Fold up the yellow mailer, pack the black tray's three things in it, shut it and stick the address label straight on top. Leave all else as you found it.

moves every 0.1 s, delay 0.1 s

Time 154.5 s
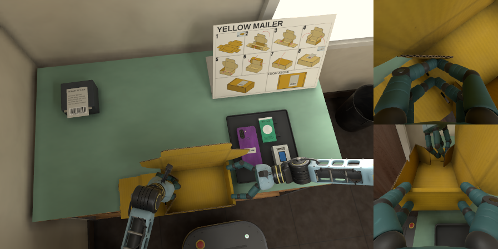C571 R544759288408538489488499599080t520452631i519548631m481548631r481451631e649687278 L489765287522592533589495454000t518507628i519496627m481493628r481504628e462712195

L509500505505477496500t500484491i500524485m500525485r500476484
L507497504505480497500t501481490i500528482m500529482r500472481
L502489499504486498500t501478488i500530478m500532478r500469478
L497479493502491497500i500531477r500469477
L492468488500494495500t500478487i500531477
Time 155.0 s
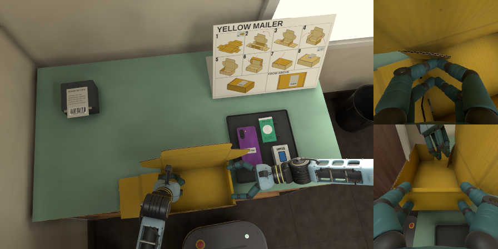C571 R544759288408538489488499599080t520452631i519548631m481548631r481451631e649687278 L492763289516588544598492481000t519506629i519497628m481494629r481503628e471715189

L490464487499494492500t500476484i500534473m500535473r500466472
L489469488497494491500t500475485r500465473
L490478492497495492500
L494488495
Lt500477486i500532475m500534475r500468474
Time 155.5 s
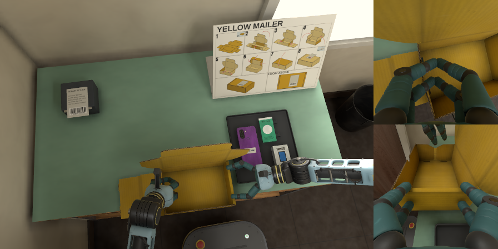C571 R544759288408538489488499599080t520452631i519548631m481548631r481451631e649687278 L488750284522587544598481490000t519506629i519497629m481493629r481503629e470712184

Lt500483490i500525482m500526482r500475481
Lt500489494i500517489m500518489r500483489
Lt500496497i500508495m500509495r500492495
Lt500502501i500498501m500499500r500502500
Lt500502501m500499500
L499500501r500501500
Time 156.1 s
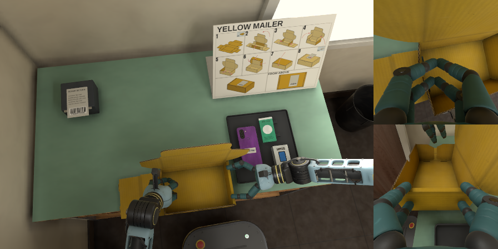C571 R544759288408539489488499599080t520452631i519548631m481548631r481451631e649687278 L488750284522587543598480490000t519508630i519495629m481492629r481505629e470712184

Lt500498499i500503498m500504498r500497498
Lt500487493i500519488m500519489r500481488
Lt500478485i500530475m500531476r500469475
L500500500500499500500t500481487i500527478m500528479r500472478
Lt500488493i500518487m500519487r500481487
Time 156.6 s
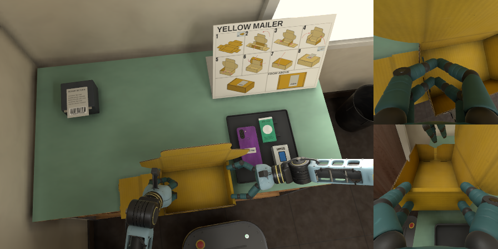C571 R544759288408539489488499599080t520452631i519548631m481548631r481451631e649687278 L487750284522587543598480490000t519507629i519497628m481493628r481503628e469712185

Lt500495497i500509494m500510494r500490494
Lt500501500i500499500m500501499r500499499
Lt500504502i500495502m500496501r500504501
Lr500504501
hold
